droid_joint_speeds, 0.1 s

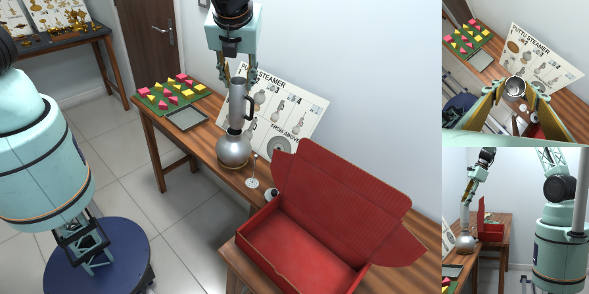R joints 42 27 126 54 31 57, 591 -317 352, 37 23 -90, 55 -84 1, 56. Torso joints 268. Camera 66 -814 744, 50 54 -68, 74 -67 1

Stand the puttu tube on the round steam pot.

[0.01, 0.04, 0.03, 0.09, -0.04, -0.12, 0.74, 0.000]
